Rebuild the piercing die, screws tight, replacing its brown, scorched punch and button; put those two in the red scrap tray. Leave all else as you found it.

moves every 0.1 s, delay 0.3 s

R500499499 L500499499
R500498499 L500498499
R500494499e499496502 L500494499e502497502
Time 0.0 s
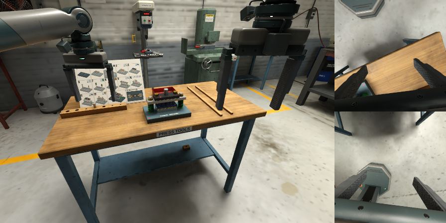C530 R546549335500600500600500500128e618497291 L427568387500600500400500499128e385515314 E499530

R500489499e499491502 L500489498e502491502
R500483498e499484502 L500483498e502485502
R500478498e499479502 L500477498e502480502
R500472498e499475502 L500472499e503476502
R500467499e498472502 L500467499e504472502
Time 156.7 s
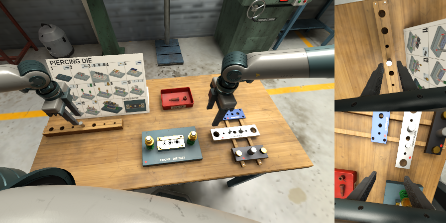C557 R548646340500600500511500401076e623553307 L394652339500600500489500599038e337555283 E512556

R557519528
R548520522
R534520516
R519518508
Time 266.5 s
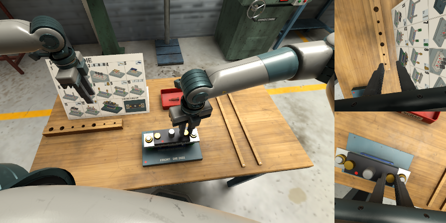C557 R515642317500600500598500519023e598558322 L419626349500600500489500599034e347544304 E512556

R501499499500573500500e502513498
R500499499500573500500
R500499499500574500500
R500499499500574500500
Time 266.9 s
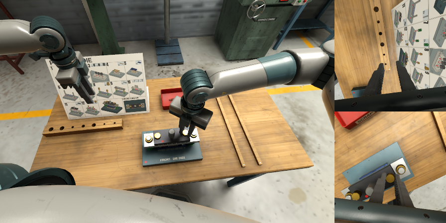C557 R515642317500600500580500440023e599563321 L419626349500600500489500599034e347544303 E512556

R500499499500574501500
R501499499500574501500
R501499499500574501500e502517495
R501499499500573500500
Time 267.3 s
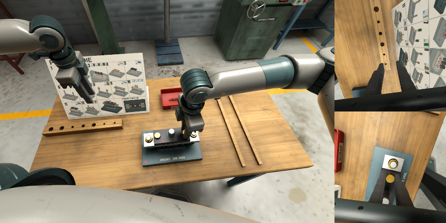C557 R515642317500600500510500400023e599568320 L418626349500600500489500599034e347544304 E512556

R501499499500573500500
R501499499500573500500
R501499499500574500500e500517496
R501499499500575500500
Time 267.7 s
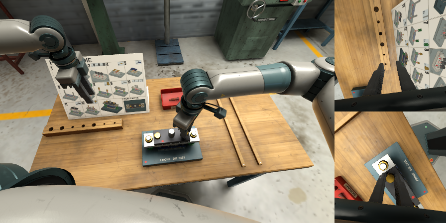C557 R515642317500600500433500426023e599574319 L418626349500600500489500599034e347544304 E512556

R501499498500575500500
R501500498500575500500
R500500498500575500500
R500500499500571500500e497518495
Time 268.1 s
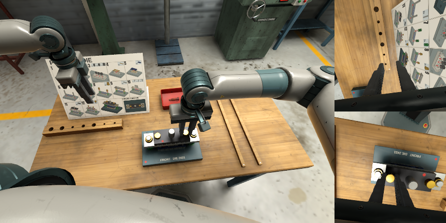C557 R515642317500600500400500498023e599579318 L419626349500600500489500599034e347544304 E512556

R501500499500552500500
R501500499
R501500499500512500500
hold
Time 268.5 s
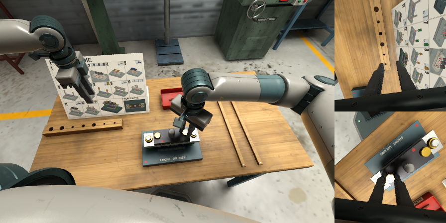C557 R515642317500600500430500572023e599586316 L419626349500600500489500599034e347544304 E512556

hold
hold
R500500498500501500511
hold
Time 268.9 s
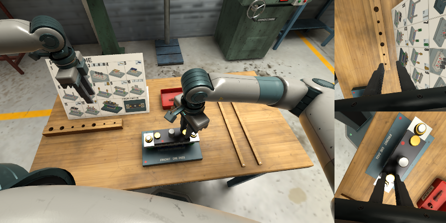C557 R515642317500600500450500587023e599587316 L418626349500600500489500599034e347544304 E512556

hold
hold
R501493499
R501483499
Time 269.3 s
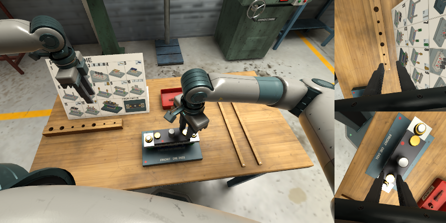C557 R515642317500600500451500587033e598587315 L418626349500600500489500599034e347544304 E512556

R503469499e502471509
R505457499e505453512
R514451498501500500540
R528454498500500500540e528448498
R542459496500500500540e542450487
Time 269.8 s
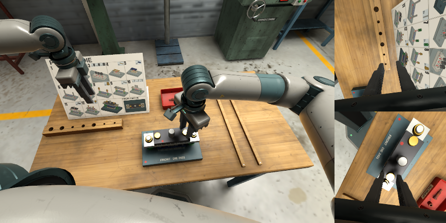C557 R515638317500600500451500587033e598585317 L418626349500600500489500599034e347544304 E512556

R553463496500500500513e552457477
R558465496e557466469
R560466496e555475464
R555469497e549477464
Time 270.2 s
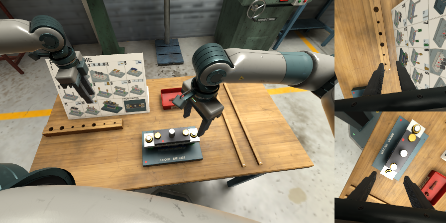C557 R522623316500600500451500587075e606567317 L419626349500600500489500599034e348544304 E512556

R545475497
R531482498
R517490498
hold
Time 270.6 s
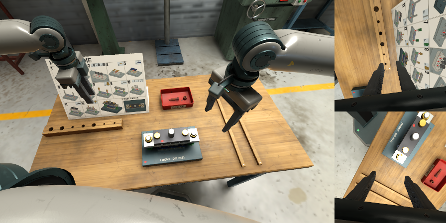C557 R540612316499600501451499587080e624557306 L418626349500600500489500599034e347544304 E512556

hold
hold
hold
hold
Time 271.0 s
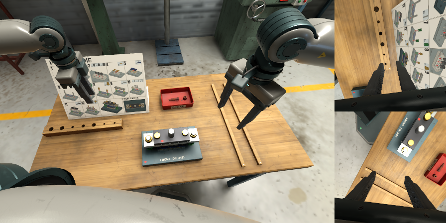C557 R548608315500600501451499587080e630554301 L418626349500600500489500599034e347544304 E512556

hold
hold
hold
hold
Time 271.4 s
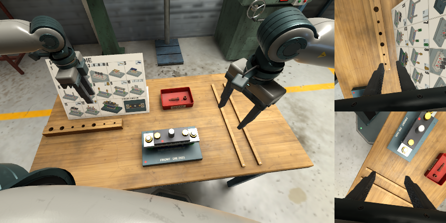C557 R548608315500600500451500587080e630554301 L418626349500600500489500599034e347544304 E512556

hold
hold
hold
hold
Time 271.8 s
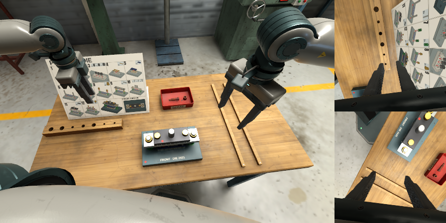C557 R548608315500600500451500587080e630554301 L418626349500600500489500599034e347544304 E512556

done
